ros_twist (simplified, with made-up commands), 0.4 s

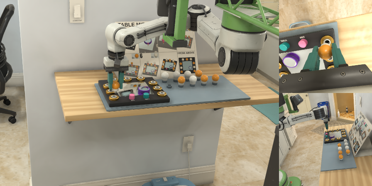R 714 317 93, 0 -1 -100, 0 100 -1, 33. Base. Camera -710 668 730, 87 -28 -41, -28 -96 5

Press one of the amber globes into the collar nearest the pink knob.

twist: {linear: {x: -0.003, y: 0.011, z: -0.022}, angular: {x: 0.00, y: 0.00, z: 0.00}}
gripper: {position: 0.000}
cmd_vel: {linear: {x: 0.000, y: 0.000}, angular: {z: 0.000}}
